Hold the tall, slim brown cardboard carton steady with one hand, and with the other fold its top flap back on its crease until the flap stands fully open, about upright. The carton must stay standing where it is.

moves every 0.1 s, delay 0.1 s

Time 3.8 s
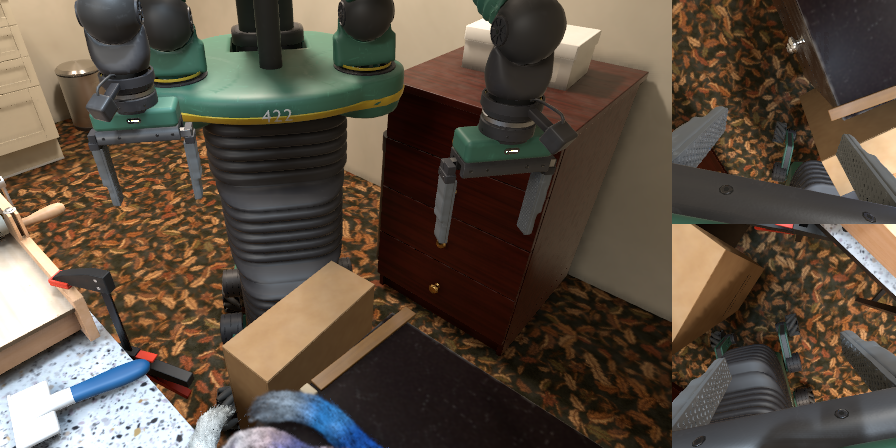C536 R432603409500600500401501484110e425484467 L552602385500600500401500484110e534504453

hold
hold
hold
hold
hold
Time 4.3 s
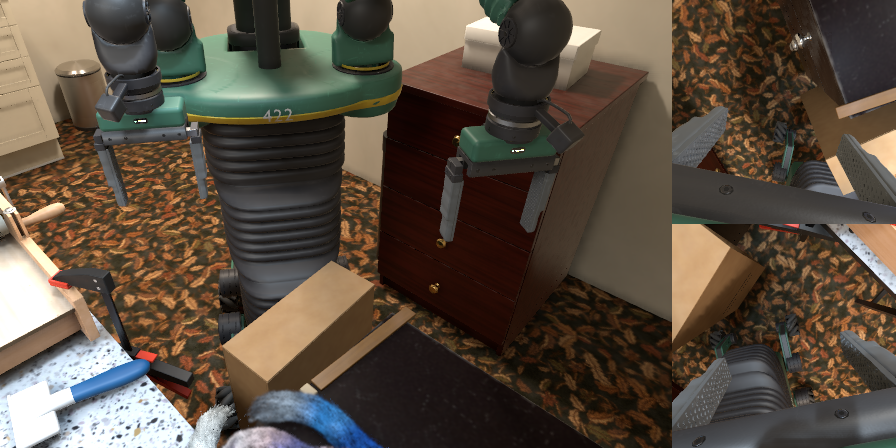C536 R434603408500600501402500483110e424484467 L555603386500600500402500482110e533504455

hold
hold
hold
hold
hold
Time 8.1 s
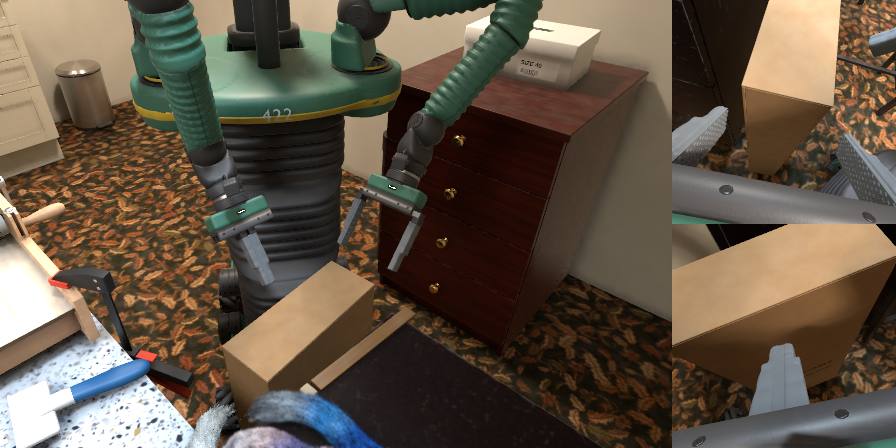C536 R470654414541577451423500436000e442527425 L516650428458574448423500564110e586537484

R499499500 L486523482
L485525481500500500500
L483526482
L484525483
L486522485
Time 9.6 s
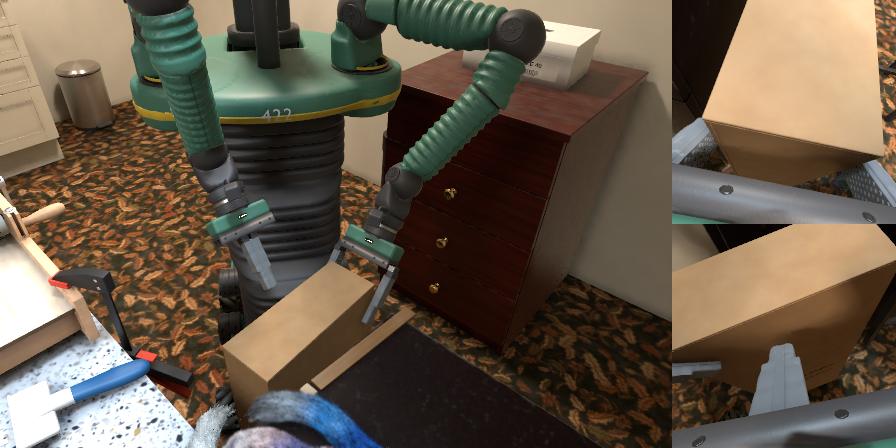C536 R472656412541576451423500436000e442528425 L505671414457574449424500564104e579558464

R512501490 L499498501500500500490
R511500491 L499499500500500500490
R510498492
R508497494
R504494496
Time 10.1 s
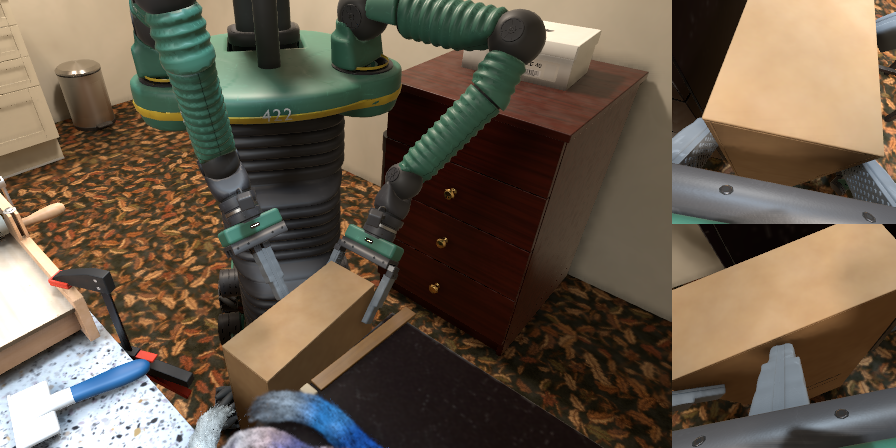C536 R478657407541576451423500436000e444528425 L504671414457574449423500564104e578558464

R501490499
R501486499
R501483499 L498499502
R504479497
R508475494
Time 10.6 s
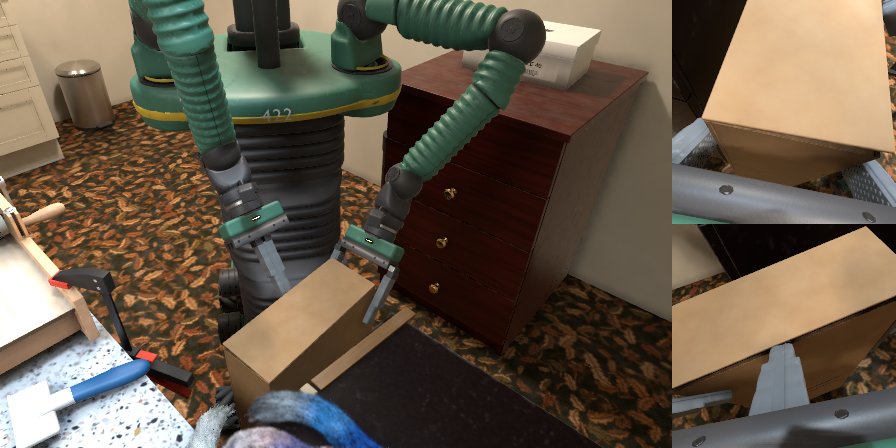C536 R478651406541577451423500436000e444523428 L505671414457574449423499564104e579558464

R514472489
R517471486
R520473483
R523477481
R523482481
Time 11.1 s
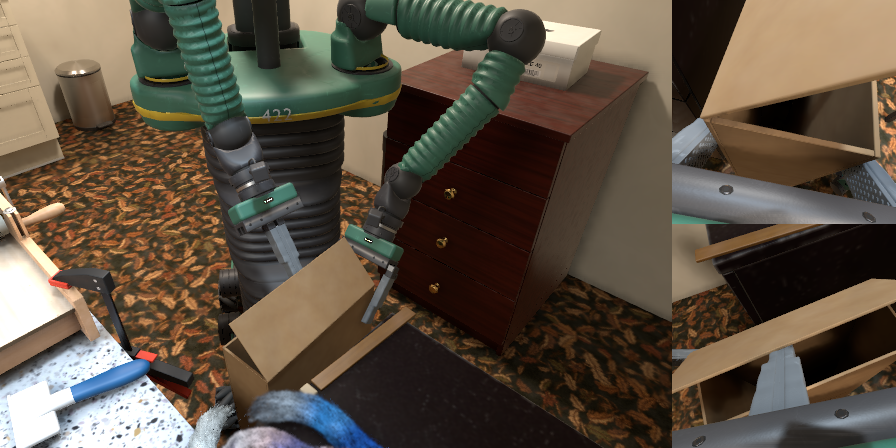C536 R487638399541576451423500436000e443510436 L504671414457574449423500564104e578558464

R521487483
R517491485
R514494488
R508496493
R502497499
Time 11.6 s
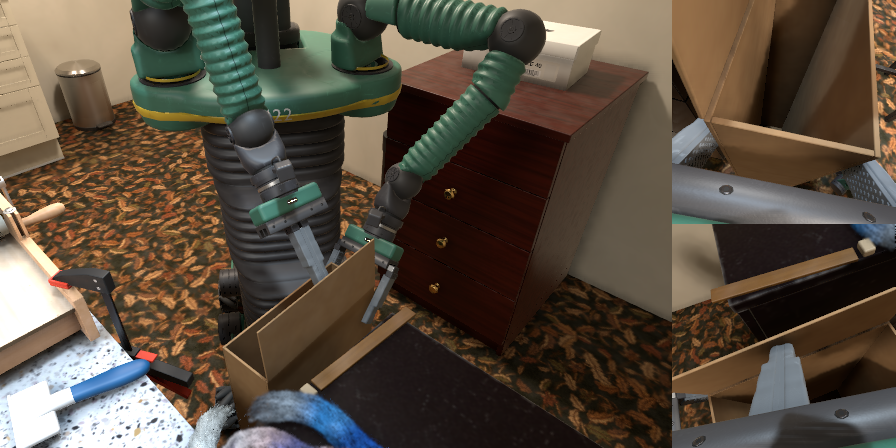C536 R497633391541577451423500436000e446507440 L504671414457574449423500564104e578558464

R492493507
R484486514
R477477518
R475474520
R483482514
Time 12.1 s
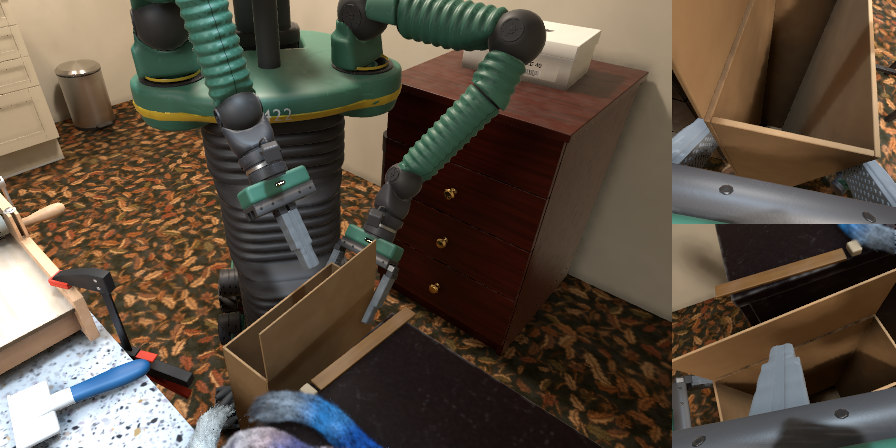C536 R490627396542576450423500436000e442502443 L504671414457574449423500564104e578558464

R493492506
hold
hold
hold
R495494504500500500540 L499498500500500500510
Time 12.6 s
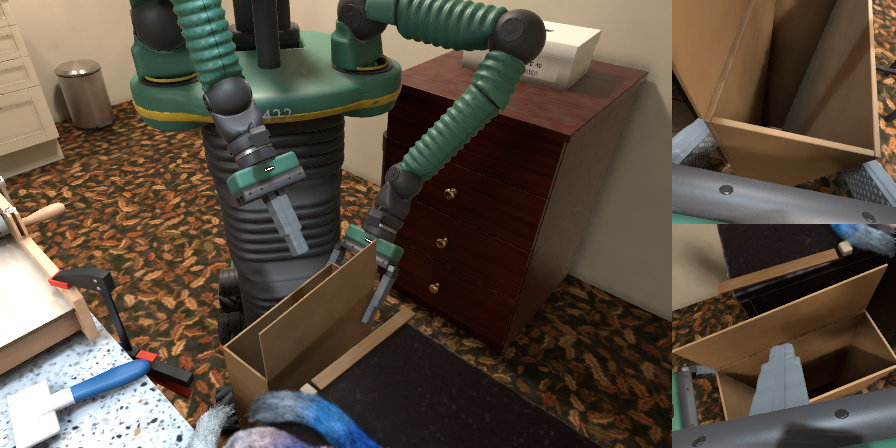C536 R487624399542576451423500436000e438497447 L504671414457574449423500564104e578558464

R490488508500500500540
R486482511500500500540
R484479513500500500540 L499499501
R485480512500500500540
R488484510500500500540 L500498501
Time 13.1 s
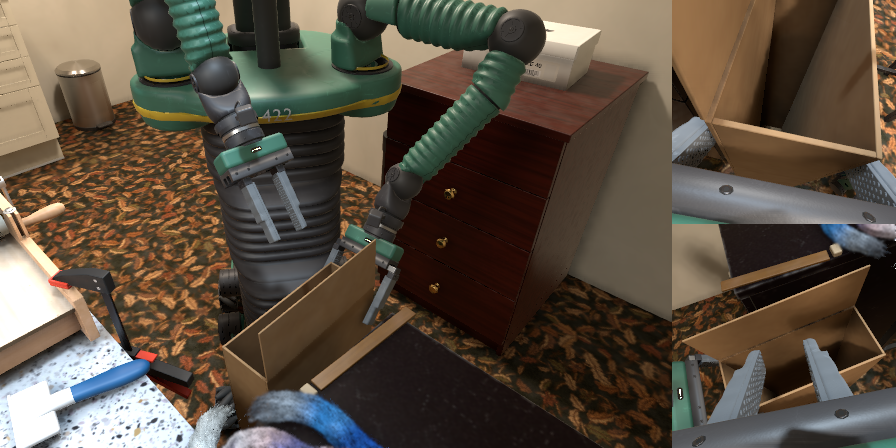C536 R482616403541576450423500436048e434491454 L504671414456574449423499564110e578558464

R491489507500500500540 L502494503
R494493504500500500540 L505488507
R497496502500500500526 L511478515
L517469522
L521463526
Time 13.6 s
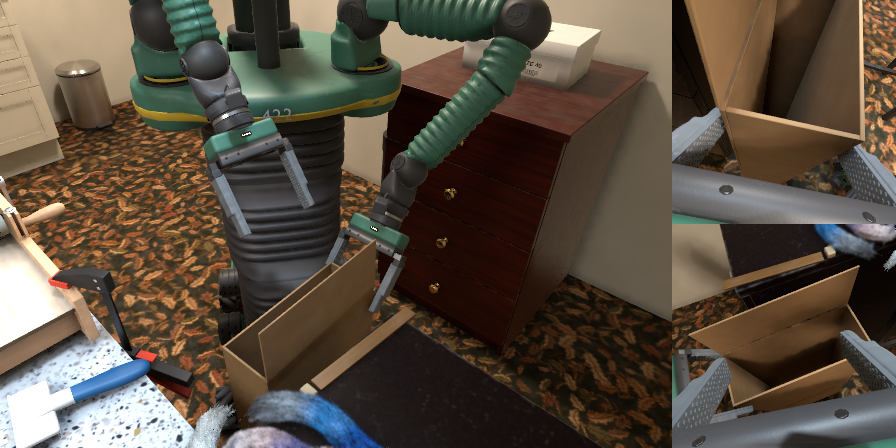C536 R479612406541576451423500436110e430487460 L508664418457574449423500564110e581553467

L522461528
L523463529
L522468529
L517476523
L511484516
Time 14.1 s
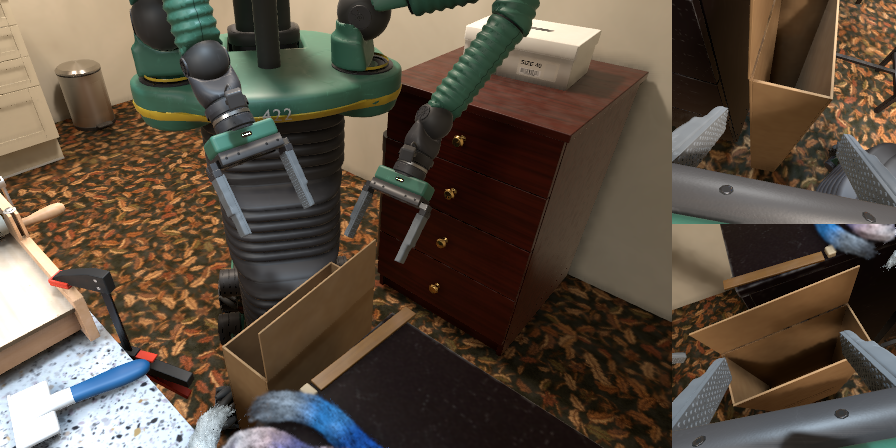C536 R479612406541577451423500436110e430487460 L520647432457574449423500564110e587533490

L505491508
L502496503
hold
hold
hold
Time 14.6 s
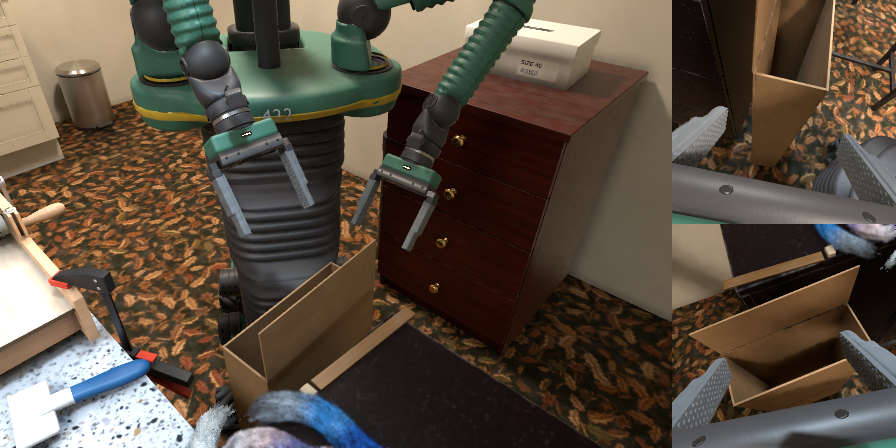C536 R479612406541577451423500436110e430487460 L523644435457574449423499564110e588529499

hold
hold
hold
hold
hold
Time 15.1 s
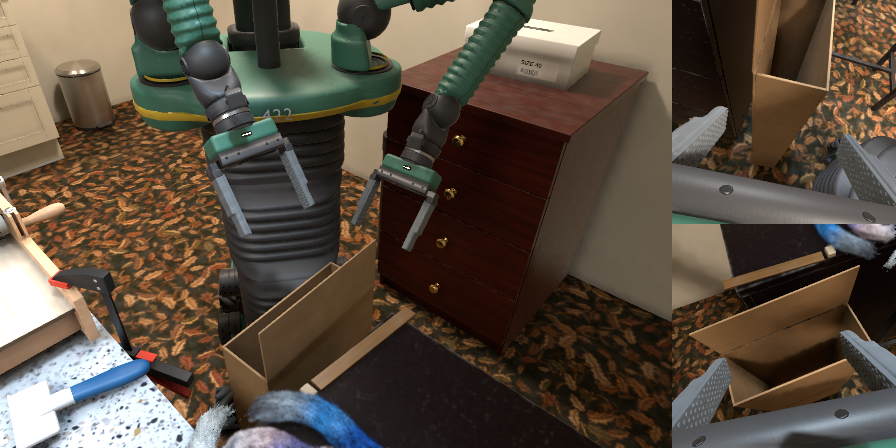C536 R479612406541577451423500436110e430487460 L523644435457574449423499564110e588530499

hold
hold
hold
hold
hold
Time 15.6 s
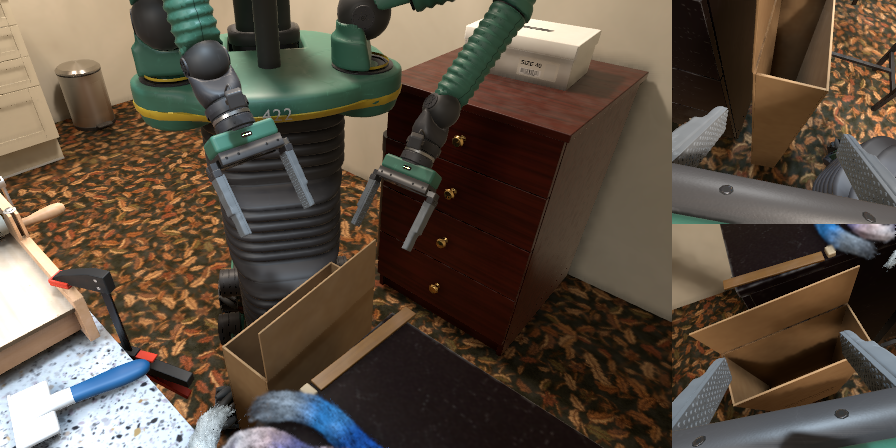C536 R479612406541577451423500436110e430487460 L523644435457574449423499564110e588530499

done
